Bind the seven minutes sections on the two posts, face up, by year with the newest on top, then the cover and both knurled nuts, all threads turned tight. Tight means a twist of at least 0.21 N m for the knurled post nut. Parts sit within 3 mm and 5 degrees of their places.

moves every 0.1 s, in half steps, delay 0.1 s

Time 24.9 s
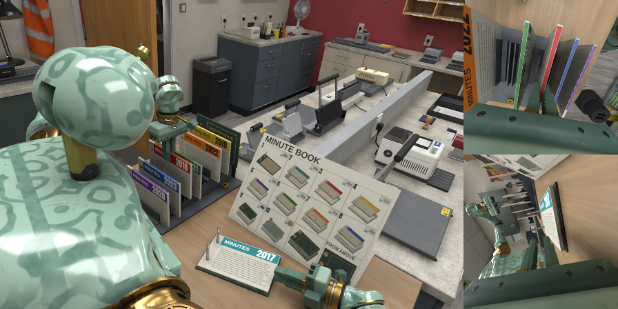C531 R543667383415517549516598494014e565619300 L462634461500600500436500424006e389582459

R492416499539496488500 L536402465500500503500
R479412508546496488500 L545412453497498502500
R469424516549496488500 L549434435492490503500e562444499
R463442520550496487526 L550456417488484507500e569452498
R461454524550496487500 L546480405483480510500e574468499
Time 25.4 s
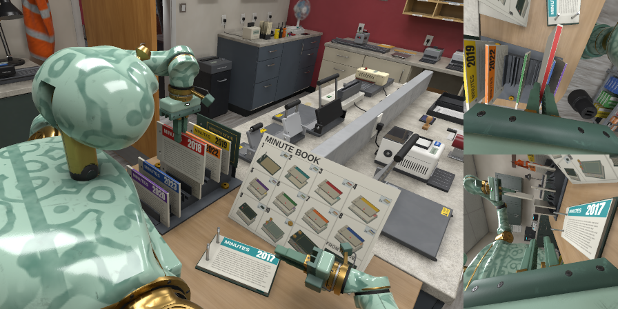C531 R538647385414507551526591532017e567615292 L473612449497600496439495421006e401568459

R459458526549496488500 L546498398480478513500e574484502
R458460524549496488500 L545506396477476512500e578496501
R456460525550496487500 L546508395477476512500e576502501
R458460524548496487500 L554508402478478511500e582504496
R458460524548496487500 L563506410482482509500
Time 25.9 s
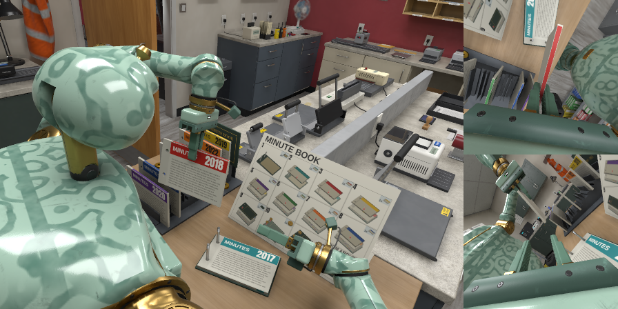C531 R527636392412494547533564570040e565619295 L485612422488597477458474413006e421563459

R464466519543496490500 L567504429489488506500
R469472516536496491500 L563502450494492502500
R478480511525498494500e498502517 L548500471
R486488508515500496500 L532500486
R492494503 L515500494
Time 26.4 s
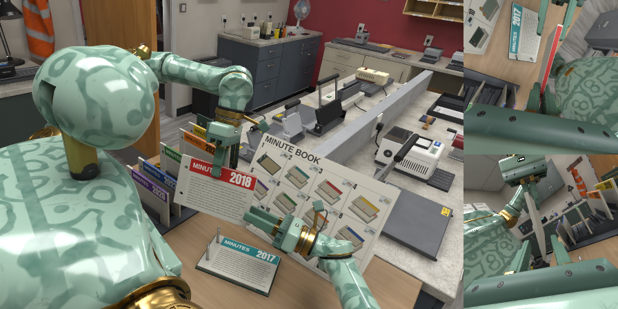C531 R520629396410487541534536587040e564622302 L501613408486594469466466412006e441564456

R497498500503500500460
R499500498500500500500
hold
hold
hold
hold
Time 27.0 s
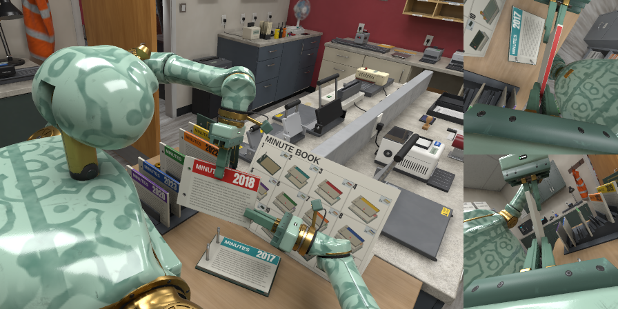C531 R519629396410486541535534587006e563622302 L502613408487594469466466412006e443564455

L500500500500500500525
hold
R500498500
hold
R502500496 L498494501
R508506491 L501484504
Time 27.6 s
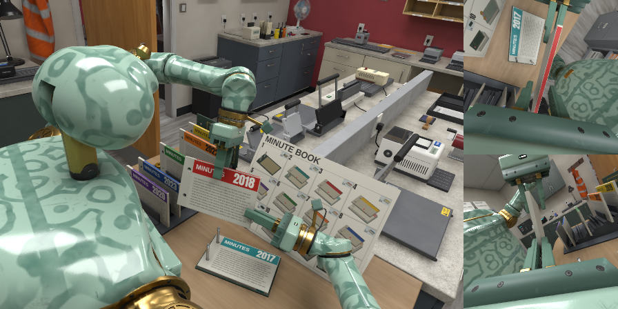C531 R519629396410487541535535587006e564622302 L502613408487594469466466412031e443564455

R519516486495500504500 L502470513
R529528478486500508500 L503454528502502499500
R532532479473500510500 L500456553503504498500
R526530485459500516500 L493472583508508497500
R521526492452500519500 L485490604511512494500
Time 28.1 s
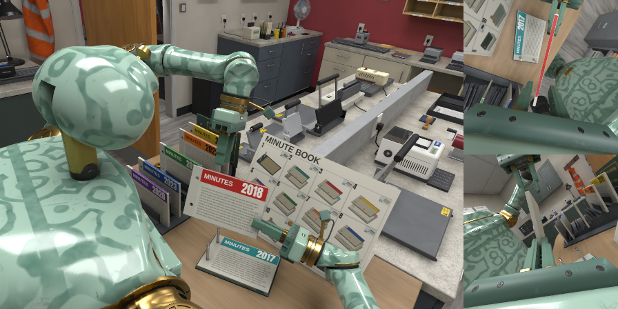C531 R525634392410488543533545583006e564622299 L503605414488594470464467413031e441560454

R520526493449502519500 L482502609511512494500
R520528493447502520500 L480506610512512493500
R518528491448500521500 L482508609512512493500
R520526490450500520500e507482500 L483510610512514493500
R520526490449500519500e507480500 L481510612514514495500
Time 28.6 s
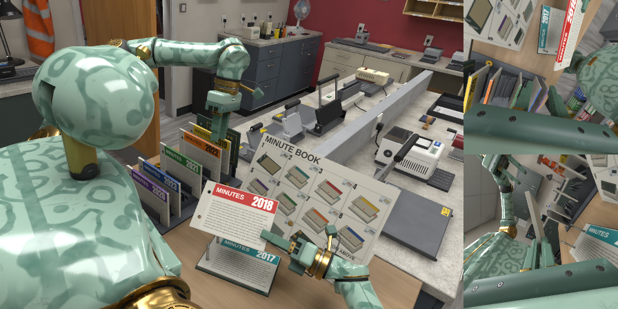C531 R531642390412494548523582552006e565620297 L499605442491597479454477414031e431559456

R520528490447502520500e506482501 L481510612514512495500
R520528490448502521500 L481508612512512493500
R517530492456500518500 L481508612512512493500
R512538493465500514500 L483510610512512493500
R508540494476500508500 L482518609512512493500
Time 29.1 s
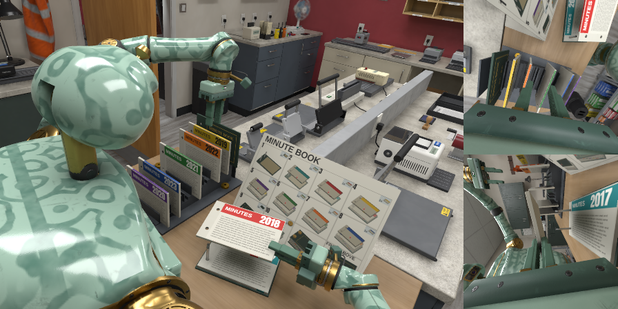C531 R536650388413502550508599509006e566616298 L494607471495599490443489418031e427560457

R503536498488500504500 L484532602512512493500
R500524500 L485548584512510496500
R498512501 L491560552508506497500
R497504500 L495558524
L498542507503502498500
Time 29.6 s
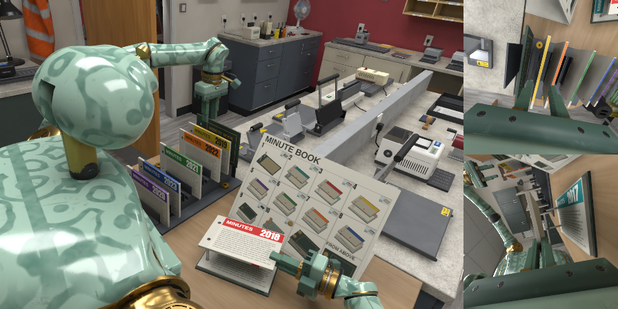C531 R537658388413505549504600497006e565618300 L490617494499600498436498423031e427566460

L498524501
hold
hold
hold
hold
hold
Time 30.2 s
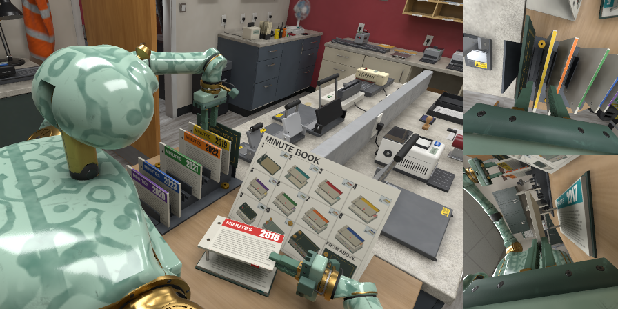C531 R537658387413505549504600497006e565618300 L490623495500600500435500424031e426569461

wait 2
R500500500 L499500498
R500502500 L499502498
R500504500 L499506498
R500508500503500500500 L499508498
R497510500 L500508497
R497510500 L502508499
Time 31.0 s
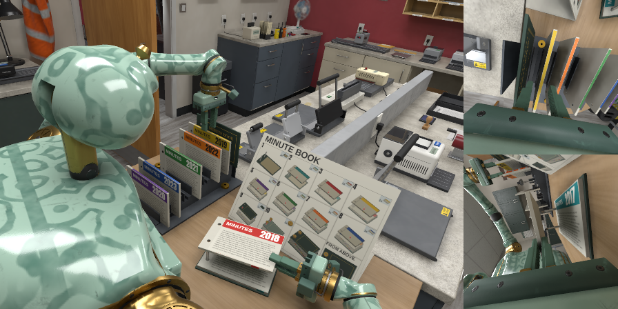C531 R537660388413505549504600498006e565619301 L490624495500600500435500424031e425569461

R500508500 L502510499
R500508500 L499510498
R499510498 L499510498
R499510498 L499510498
R499508498 L500510497
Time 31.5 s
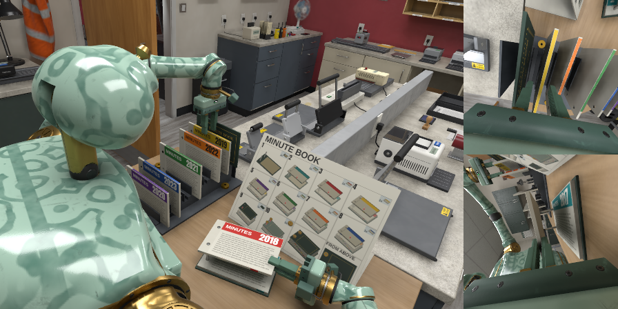C531 R537663388413505549504600498006e564621302 L490627494500600500435500424031e425571462

R500508500 L500510497
R500508500 L499510498
R499506498 L499510498
R499504498 L499510498
L499510498
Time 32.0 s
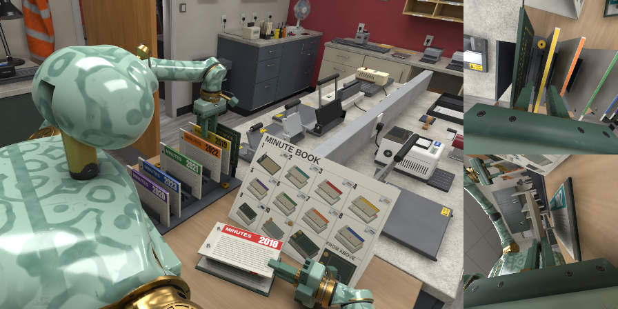C531 R537665388413505549504600498006e563623303 L490630494500600500435500424031e425572462

L499510498
L499508498
L500506500501500502500
L500506500
hold
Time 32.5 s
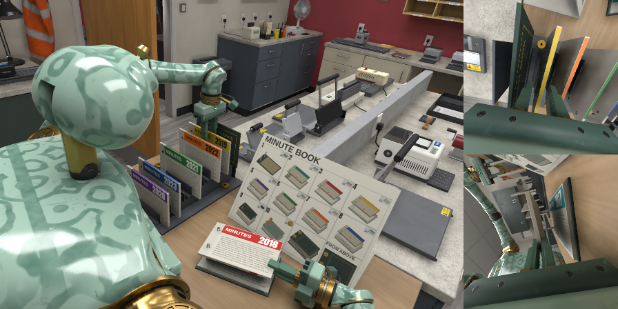C531 R537665388413505549504600498006e563623303 L490633494499600500435500424031e425573463

hold
L499500498
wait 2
R497500500499500498500 L499498498
R497502500498500497500
R497506500497500492500
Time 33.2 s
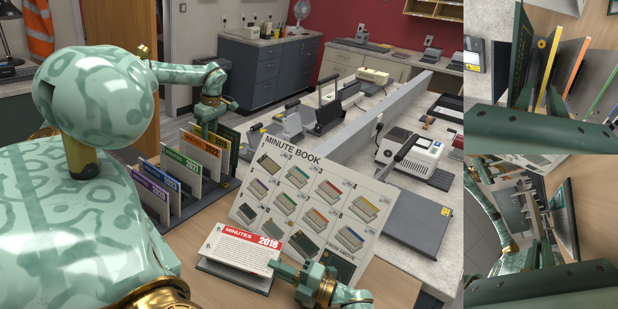C531 R537665388413506549505600497006e563623303 L491633494499600500435499424031e425574463

R497508500497500490500
R496508501496500488500
R496508501496500491500
R496508501497500492500
R497506500498500494510 L499498498500500500468
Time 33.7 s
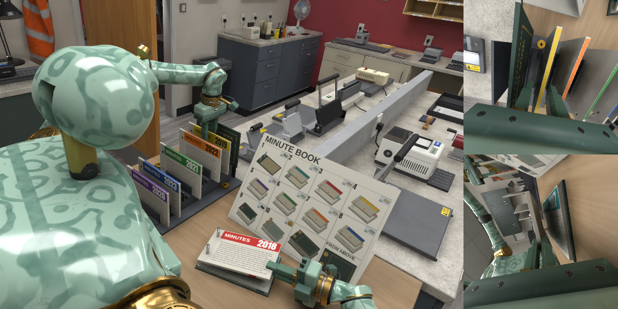C531 R537667388414515549514599494006e564620302 L491633494499600500435500424031e425574463

R497502500498500497508
hold
L500500500
R500498497 L500498500
R507498492 L500488500
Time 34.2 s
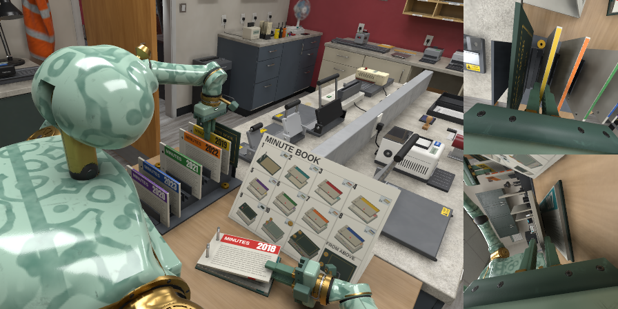C531 R536668388415519549517598492016e564619302 L491633494499600500435499424006e425574463

R515498486 L499472498
R528496477 L499446498
R536490468504500499500e506486485 L502422496
R528464474515500496500 L515406486
R512436486527498492500 L526398475
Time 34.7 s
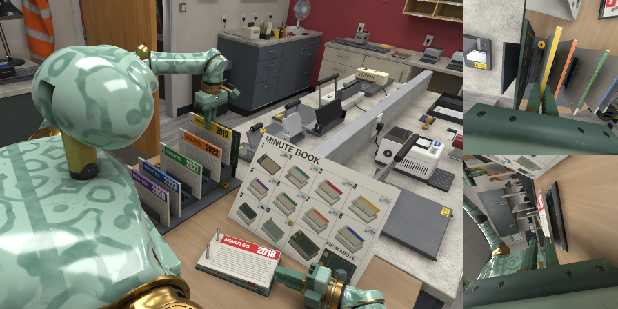C531 R543667383415518549517598494014e565618300 L491621494499600500435500424006e426569461

R494416499537496490500 L535398464
R479412508546494488500 L535408451498498501500
R468424517550494487500 L525436426495494504500
R463442520550496487526 L508470404491490504500
R458454524549496488500 L491500392488486507500
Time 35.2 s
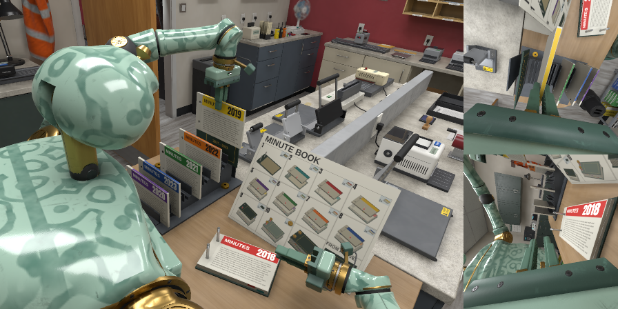C531 R539647385414507550526591532014e567614293 L499599480497600498437497422006e434557455

R456456525549496488500 L482518386486484508500e471498504
R456460525550496487500e496514518 L479526383484486509500
R458460524550496487500 L479526383484486509500
R458460524550496487500 L481526382483484508500
R458462524549496488500 L479528383485484506500
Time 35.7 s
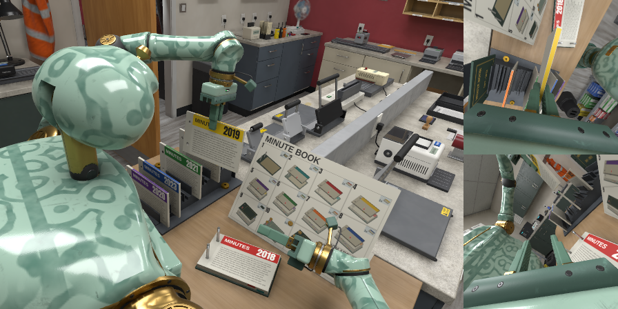C531 R528636391412494547533564569040e566617296 L495604450491599486449483416006e428557456

R463466520543496490500 L479528383486486508500
R468472517536496491500 L482526383484486509500
R478480511525498494500 L492526383483484508500
R488488507515498496500 L506524388485486506500
R494494502507500500500 L530516410491490504500
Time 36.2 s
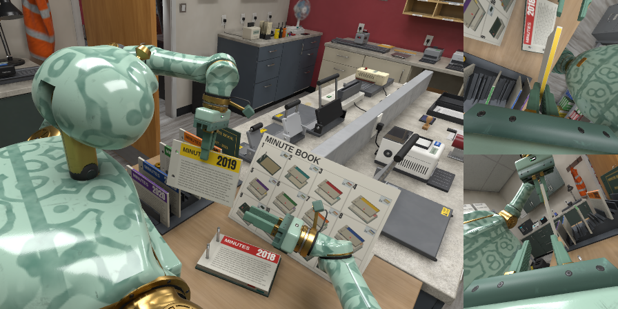C531 R520629396410487541535536587040e564621302 L492611420488595472462470412006e429562458

L551508434494494502500
L550504460
L534502479
R498498501 L515500494
R498498501500500500460
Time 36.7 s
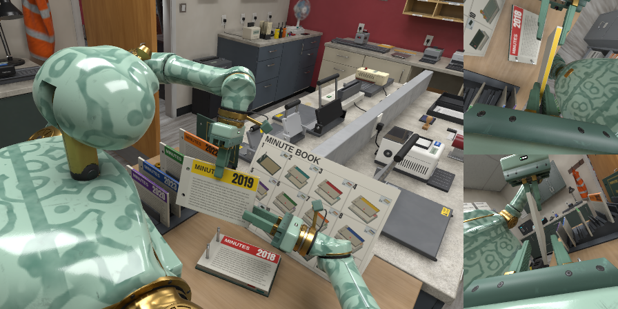C531 R519629396410486541534535587040e564622302 L502613408487594469466466412006e443564455

hold
R499500498
hold
hold
hold
L500498500500500500525
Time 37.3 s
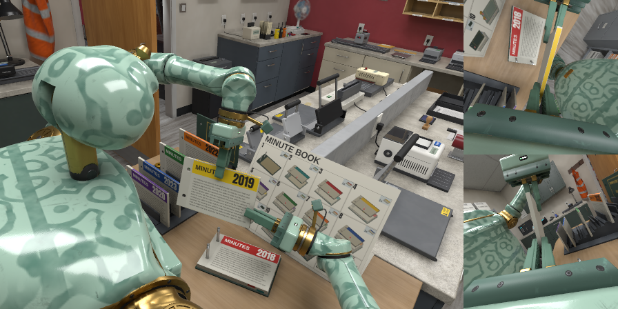C531 R519629396410486541535535587006e563622302 L502613408487594468466466413006e443564455

hold
hold
L499500498
R503500498 L500494500
R510506493 L500486503
R518516484494500502500 L498472511
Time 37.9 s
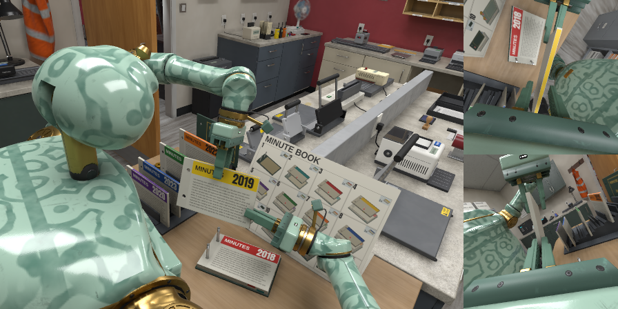C531 R520629396410487541535535587006e564622302 L502613408487594468466466413031e443564455

R529528478485500506500 L492458523503502498500
R532532479473500510500 L472464536506506498500
R526530485459500516500 L441492547509510496500
R518526491452500519500e507484490 L419518551512514493500e412502523
R518526494449502519500 L410532553513516490500e404512522
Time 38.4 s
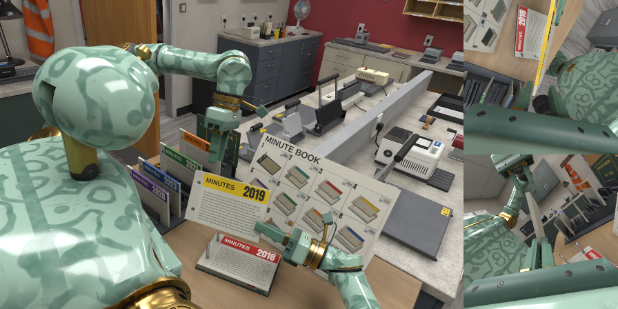C531 R526636392411489543532553579006e564622299 L497606415488595472462470413031e435561456

R518528491449502519500 L413536551514516492500
R520528490448500521500 L415536549512514493500
R520528490448500521500 L415536549514514495500
R520526493447500520500 L412538549514516492500
R518526491449502519500 L412538549514516492500
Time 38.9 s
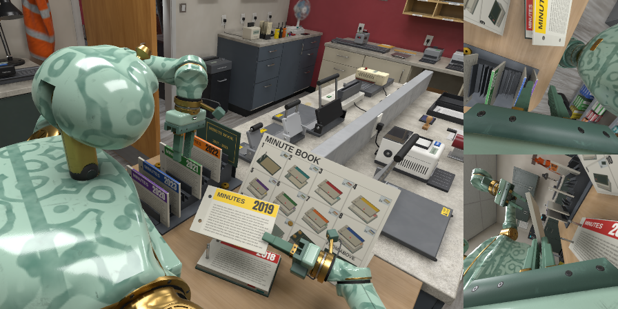C531 R532644390413496548520588544006e566618297 L474615429493599485449483416031e409567460

R520526490449502519500 L412536549514516495500
R518532491453500518500 L418544547514514495500
R512538493464500515500 L429558541511512494500
R508540497477500510500 L444568532509510496500
R503536498 L464570519
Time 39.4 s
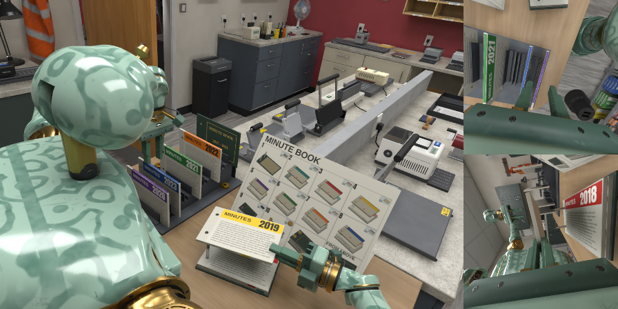C531 R537652388413504549506600502006e566616298 L453627441499600496437496422031e383583456

R502524499e497508510 L483558508506502501500
R500514500e499502506 L494540502
R500504500 L497522500
hold
hold
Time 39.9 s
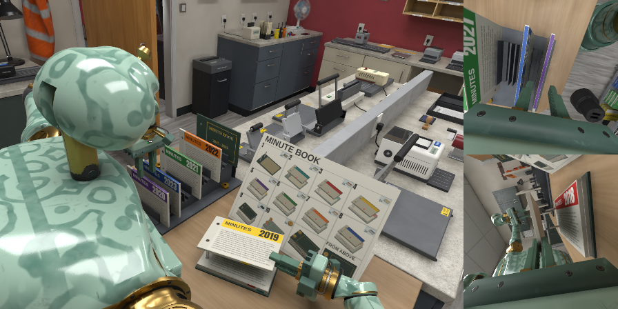C531 R537658388413505549504600497006e566618301 L448640444499600500435500424031e376592453

hold
hold
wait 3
R500500500500502500500 L500502500
R500502500 L500504500
R500506500501502502500 L500506500
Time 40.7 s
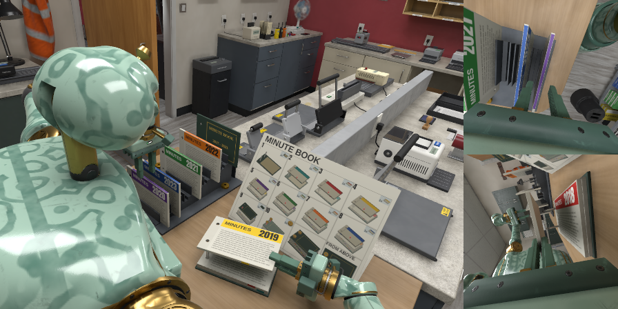C531 R537658388413506549505600497006e565618301 L448640444499600500435500424031e376592453

R500508500501502502500 L500508500
R501508502 L500510500
R501508502 L497510500
R500510500 L497510500
R499510498 L500510500
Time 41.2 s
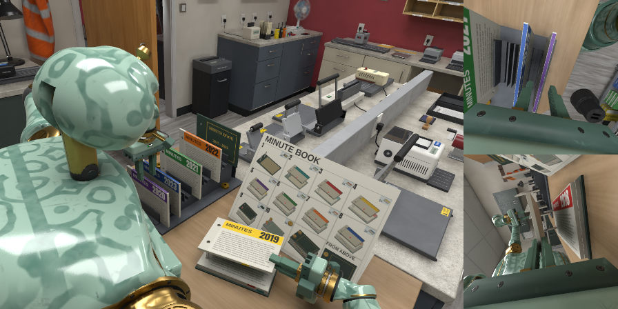C531 R537660388414505550504600497006e565619301 L448643444499600500436500424031e376592453

R499510498 L500510500
R500510500 L499510498
R500510500 L497512500
R499508498 L498512501499502498500
R499508498 L500510500
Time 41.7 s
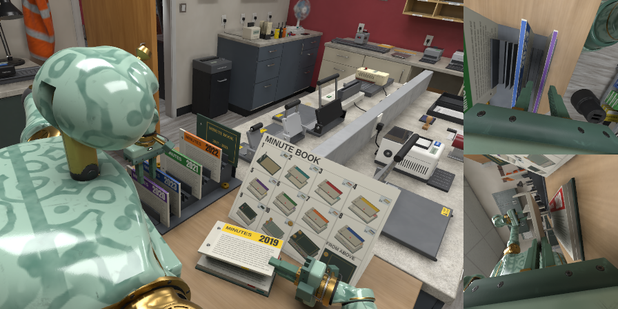C531 R538663388414505550505600497006e564621302 L447646444499600500435500424031e376593453

R500506500 L500510500500500500500
L500510500
L498512501
L498510501
L499510498
